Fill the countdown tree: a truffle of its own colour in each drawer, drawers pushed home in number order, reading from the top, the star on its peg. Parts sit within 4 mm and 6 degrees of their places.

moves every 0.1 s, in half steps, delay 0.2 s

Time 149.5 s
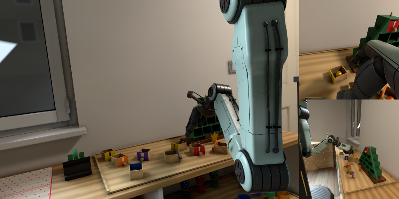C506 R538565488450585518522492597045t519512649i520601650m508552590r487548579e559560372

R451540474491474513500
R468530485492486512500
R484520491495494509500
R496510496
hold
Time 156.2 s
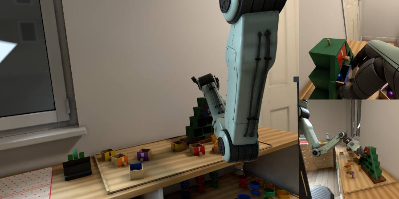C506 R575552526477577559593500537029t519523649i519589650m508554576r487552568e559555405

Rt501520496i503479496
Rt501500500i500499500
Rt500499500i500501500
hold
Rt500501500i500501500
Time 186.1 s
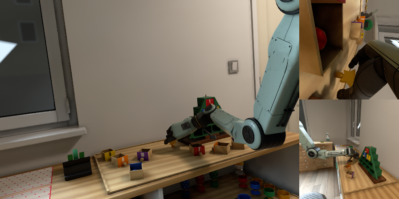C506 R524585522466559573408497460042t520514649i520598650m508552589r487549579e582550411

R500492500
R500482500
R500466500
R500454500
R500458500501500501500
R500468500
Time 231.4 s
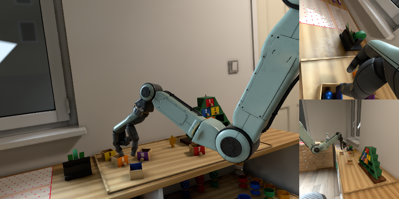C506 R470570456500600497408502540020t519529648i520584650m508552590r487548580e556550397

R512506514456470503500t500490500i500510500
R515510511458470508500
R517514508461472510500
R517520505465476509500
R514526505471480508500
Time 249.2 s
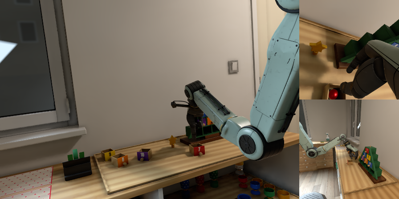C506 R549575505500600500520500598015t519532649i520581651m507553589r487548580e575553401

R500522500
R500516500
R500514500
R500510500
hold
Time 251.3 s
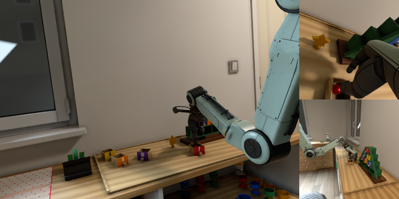C506 R549579502500600500520500598015t519532649i520581651m507553589r487548580e576555397

R500472500
R500482500
R500492500
hold
hold
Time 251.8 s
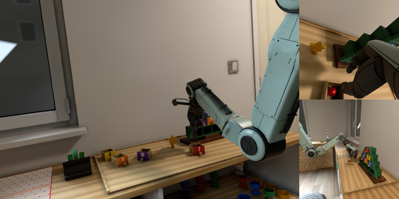C506 R549571502500600500520500598015t519532649i520581651m507553589r487548580e575554400

R496508507500498500500
R495516514
R498532511500498500500
R499544504
R499538499
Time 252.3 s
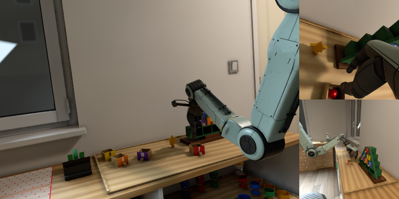C506 R549574504500600500519500598015t519532649i520581651m507553589r487548580e575553401

R499524499
R500520500
R500518500
R500510500
hold
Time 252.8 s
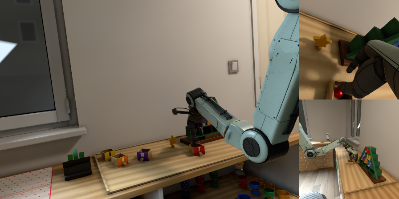C506 R548583505500600500519500598015t519532649i520581651m507553589r487548580e576554398

hold
Rt500499499
R501500499
R501500496
R503500494
R503500494
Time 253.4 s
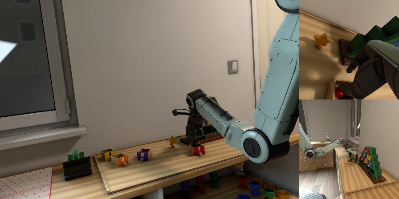C506 R549583504500600500519500598016t519532648i520581651m507553589r487548580e576554398

R503500494t500500501
R501500493
hold
hold
R500498500
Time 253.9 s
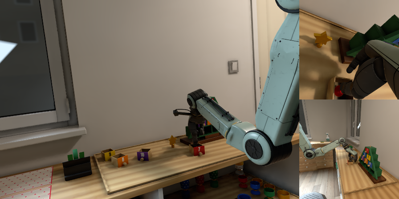C506 R549583503500600500519500598015t519532649i520581651m507553589r487548580e577555396

R500494500
R501482501
R500468500
R500460500
R500460500
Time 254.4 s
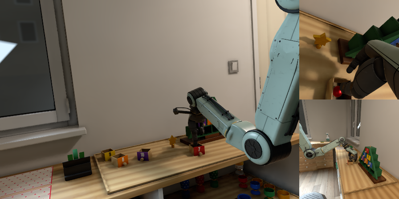C506 R549581503500600500519500598016t519532649i520581651m507553589r487548580e577555397

R500468500
R499478501
R500488500
R500494500
hold
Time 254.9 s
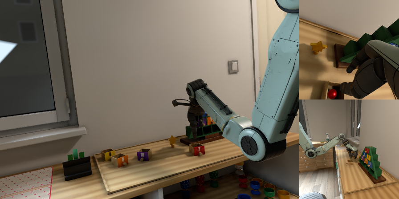C506 R549572503500600500519500598016t519532649i520581651m507553589r487548580e575554400

hold
hold
R496508507500498500500
R494518513500496500500
R495534509500496500500
R499544501
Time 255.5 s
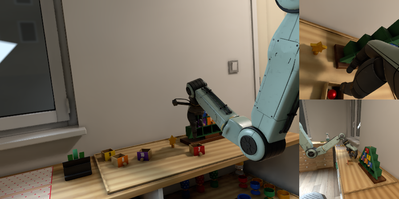C506 R549572503500600500518500598016t519532649i520581651m507553589r487548580e575553401

R501538499
R500524500
R500518500
R500516500
R500510500
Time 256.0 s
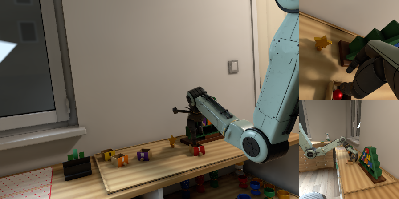C506 R548581504500600500516500599016t519532649i520581651m507553589r487548580e576554399

R500504500
hold
hold
R500498497
hold
R501500496
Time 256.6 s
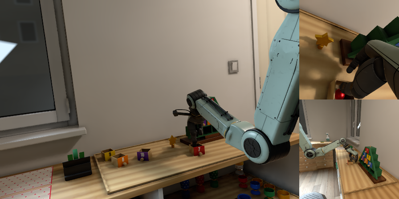C506 R548584505500600500516500599016t519532649i520581651m507553589r487548580e576555398

R501500496
R501500496
hold
R501500499499500499500
R501498499
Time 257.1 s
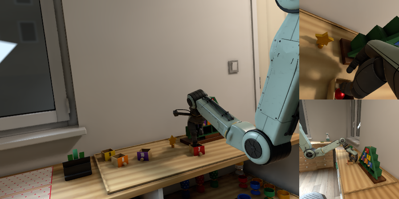C506 R549584504500600500516500599016t519532649i520581651m507553589r487548580e577555397

R500494500
R499486501
R500474500
R500464500
R500460500
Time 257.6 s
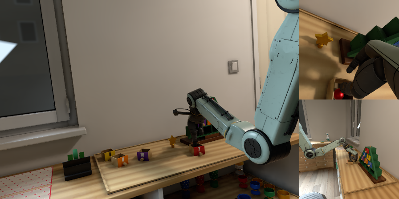C506 R549582503500600500516500599016t519532649i520581651m507553589r487548580e576555398

R500462500
R500470500
R500480500
hold
hold
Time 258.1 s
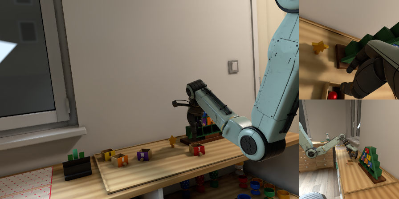C506 R549573503500600500516500599016t519532649i520581651m507553589r487548580e575553401

R500500500
hold
R500498500
R500492500501504501500t500496500i499503500
R501484499502508504500t500493500i499507500
R503480494506516508500t500490499i499510499
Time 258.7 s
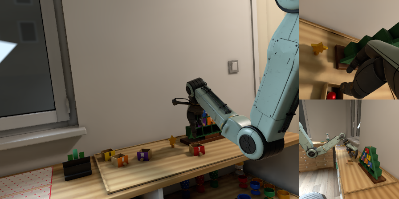C506 R549571503500600500517500599016t519532649i520581651m507553589r487548580e575553401

R505482491509526514500t500489499i499511499
R506486487512534519500t500489500i500511500
R509490484514542521500t500490500i500510500
R508494483515546522500
R505500480515546522500
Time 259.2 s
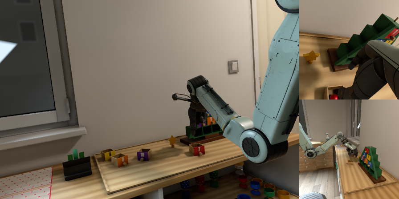C506 R549567502489599509540496592038t519517649i520596650m507553590r487548580e575554398

R505504477515546519500
R502508474515546519500
R500512473518546519500
R500516470519546517500
R500524467518546516500
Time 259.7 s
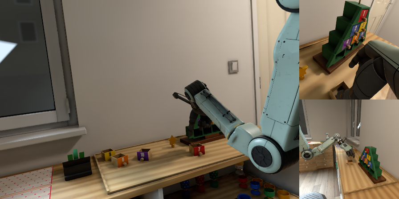C506 R550567496478592532576496565045t519512648i519600650m507553590r487548580e577557389

R499530469518544513500
R496530472516538512500
R497530476515532511500
R498524485510524507500
R500516492506514503500
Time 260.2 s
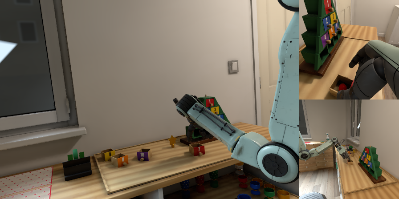C506 R550574489484582555596500529045t519512648i519600650m507553590r487548580e578559380

R500508497503506500500
hold
hold
R500508500
R500520500
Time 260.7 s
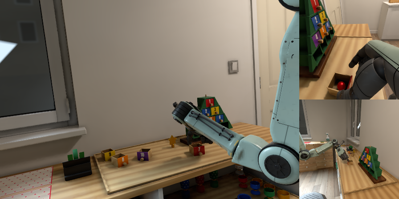C506 R550576488488579560598500519045t519512648i519600650m507553590r487548580e578559379

R500532500
R500538500
R500534500
R501526499
R500520500
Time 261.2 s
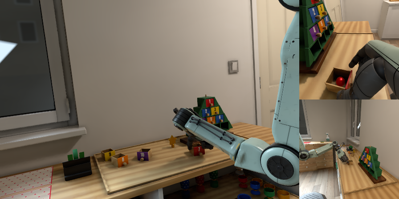C506 R550584488488579560598500519045t519512648i519600650m507553590r487548580e579559378

R500514500
R500508500
hold
hold
hold
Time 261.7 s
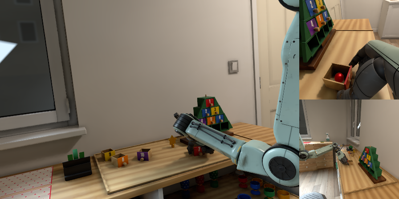C506 R550588488488579560598500520045t519512648i519600650m507553590r487548580e580559377

Rt500506500i500496500
Rt500507500i500495500
Ri500495500
Rt500504500i500495500
Rt500504500i500495500
Ri500495500
Rt501503500i500495500
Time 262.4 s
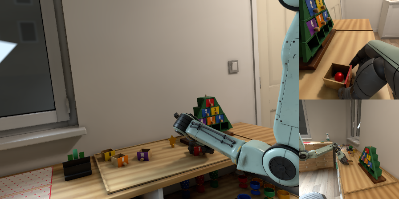C506 R550588488488579560598500520035t519519648i520594650m507553590r487548580e580559377

Rt501504500i501494500
Rt501520496i502480496m501500497r500500497
Rt502534491i504467491m501500496r500500496
R500496500501502501500t503538489i505463489
R500486500t504540488i506462488m500500496r500500496
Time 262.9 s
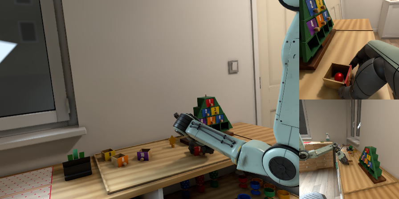C506 R550588488488579560598500520030t519522648i520590650m508553588r487548578e580559377

R504476501501500501500i506461488m500500496
R509468505501498501500m500500496r500500497
R523466516503496500500m500500496r500501497
R544470532501490499500
R560478547500482500500m500500496r500501497
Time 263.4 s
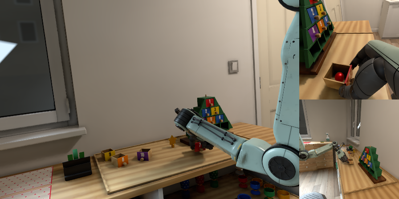C506 R552582489487578561598501520028t519523648i519589650m508553582r487549573e580559377

R572480555500476500500
R562484554500476500500m500501497r500501497
R538490548501486499500
R513494539503494500500
R497498530r500501499
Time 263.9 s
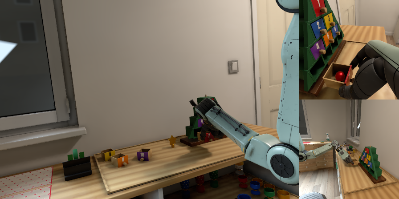C506 R567577502476578557593501537029t519524648i519589650m508553576r487550569e583560378

R492500517
hold
hold
R500498500
hold
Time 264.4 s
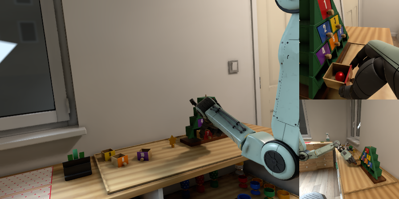C506 R567576507475578558592501539029t519523648i519589650m508554576r487551567e582559382

hold
R495500509
R488498516501502499500
R487498520
R488502525
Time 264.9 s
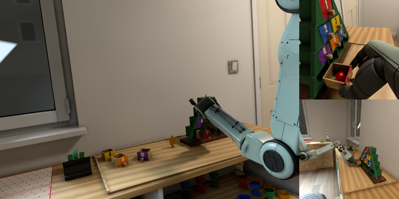C506 R566576509475578558592501538029t519523648i519589650m508554576r487551567e582559383

R489500527t503539488
R490500526
R490500526
R490502526
R491502522
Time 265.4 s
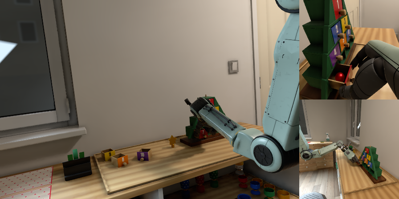C506 R563576516476578558593500538029t519523648i519589650m508554576r487551567e579557390

R494500516
R496498507
hold
R500500500
R500500500
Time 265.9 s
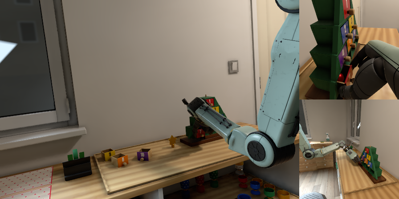C506 R561577520476578558593500538029t519524648i519589650m508554576r487551567e577556394

Rt502530492i505470492
Rt501510499i502490499
Rt500499500i500501500
hold
hold
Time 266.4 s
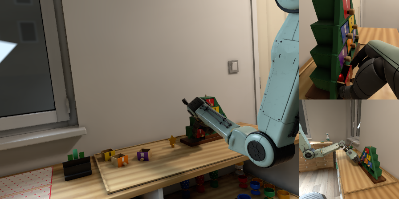C506 R561577520476578558593500538030t518523649i519590650m508554576r487551567e577556394

Rt500500499i500500499
Rt500498500i500502500
Rt500493500i500506500m500499504r500499503
Rt501491500i500508500m500498508r500497507
Rt501495500i500504500m500498509r500497508
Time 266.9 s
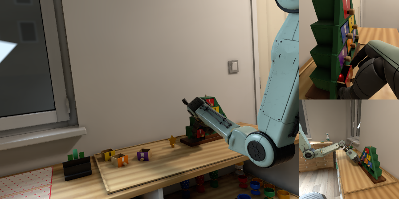C506 R561577520476578559593500538034t518520648i519593650m508554576r487551568e577556394

Rt501499500i501500500m500500507r500498507
Rm500501505r500500505
R501500499m500501504r500500504
R504500490t500501500
R506498481
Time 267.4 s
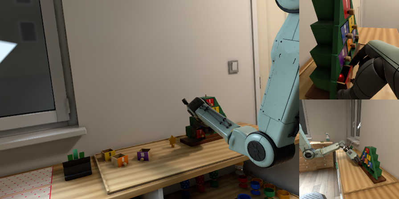C506 R561577520476578559593500538042t519514648i520598650m508552587r487548578e577556394

R504494471500498500500
R498492466499496499500
R480492468499492499500
R465492476496490499500
R469494496
